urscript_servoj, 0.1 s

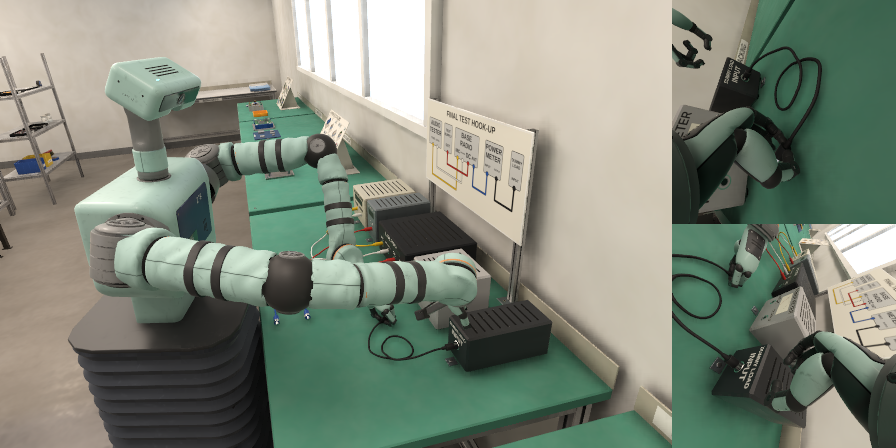R joints 85 37 -88 46 -55 55 74, 665 -118 977, 35 5 -93, 0 100 5, 16, tips 14 20 91, 14 59 92, 5 37 62. L joints 102 25 -129 95 36 -40 109, 506 42 850, 16 19 -97, -76 65 0, 3, tips 14 -27 90, 16 -49 91, 6 -36 57. Torso joints 295. Base. Camera 465 -870 1553, -6 91 -42, 100 4 -7
servoj([1.4886, 0.6445, -1.5297, 0.7960, -0.9682, 0.9642, 1.2829]) # right
rq_move(206) # right
set_thumb([0.014, 0.020, 0.091]) # right
set_index([0.014, 0.059, 0.092]) # right
set_middle([0.005, 0.037, 0.062]) # right
servoj([1.7734, 0.4423, -2.2576, 1.6570, 0.6370, -0.6972, 1.8992]) # left
rq_move(246) # left
set_thumb([0.014, -0.027, 0.090]) # left
set_index([0.016, -0.049, 0.091]) # left
set_middle([0.006, -0.036, 0.057]) # left
set_torso([0.295])
set_base([0.000, 0.000, 0.0000])

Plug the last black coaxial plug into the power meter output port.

servoj([1.4886, 0.6453, -1.5297, 0.7973, -0.9682, 0.9635, 1.2835]) # right
rq_move(207) # right
set_thumb([0.015, 0.020, 0.091]) # right
servoj([1.8063, 0.4567, -2.2600, 1.6760, 0.6477, -0.6727, 1.8742]) # left
rq_move(255) # left
set_thumb([0.015, -0.036, 0.085]) # left
set_index([0.017, -0.039, 0.086]) # left
set_middle([0.006, -0.036, 0.056]) # left
